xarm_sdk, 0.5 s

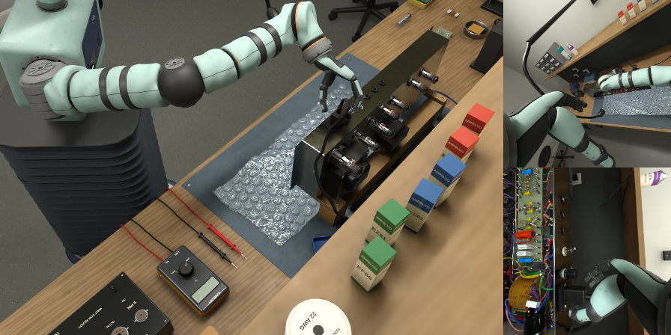R 681 -266 280, -6 -62 -78, 94 -30 16, 44, tips 13 11 104, 18 68 105, 4 68 105. L 340 -47 601, 0 0 -100, -100 0 0, 81, tips 13 10 103, 18 -89 104, 3 -89 105. Camera 474 -966 1021, 2 59 -80, 100 -3 0
right.set_servo_cartesian([680.7, -266.2, 279.8, 168.1, 37.1, 64.8])
right.set_gripper_position(469)
right.move_thumb(12.8, 10.6, 104.5)
right.move_index(17.7, 67.8, 105.2)
right.move_middle(3.6, 67.6, 105.4)
left.set_servo_cartesian([340.1, -46.7, 600.7, 179.9, 0.0, -90.0])
left.set_gripper_position(850)
left.move_thumb(12.7, 10.3, 103.3)
left.move_index(17.8, -89.0, 104.3)
left.move_middle(3.4, -89.5, 105.3)

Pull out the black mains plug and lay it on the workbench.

right.set_servo_cartesian([679.9, -275.8, 268.0, 168.1, 37.1, 64.9])
right.set_gripper_position(330)
right.move_thumb(12.9, 18.0, 104.2)
right.move_index(17.7, 60.3, 104.8)
right.move_middle(3.6, 61.9, 105.1)
left.set_servo_cartesian([340.2, -46.4, 600.6, 179.9, 0.0, -89.9])
